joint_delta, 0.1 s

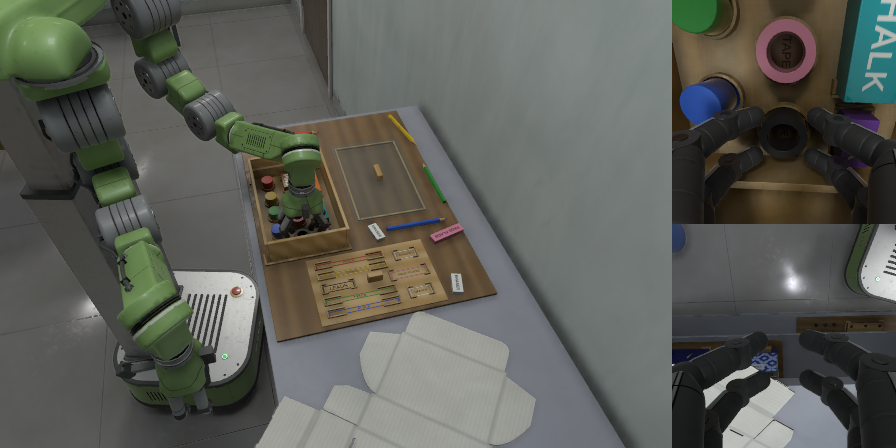R joints 60 -21 91 47 109 161 -57, 279 -543 137, 0 0 -100, -26 97 0, 23, tips 18 -20 146, 18 20 147, -18 20 147, -18 -20 146. L joints -39 -4 64 45 131 136 4, 427 -95 39, -4 -1 -100, 96 27 -4, 32, tips 19 25 146, 18 -23 145, -18 -25 146, -18 25 146. Torso joints 676. Base. Camera 527 -892 964, -2 67 -74, 100 2 0

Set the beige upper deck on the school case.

R497502496502500500504499t500500500i500500500m500500500r500500500 L499497504501497503499509t500500500i500492501m500499500r500501500 B500500500
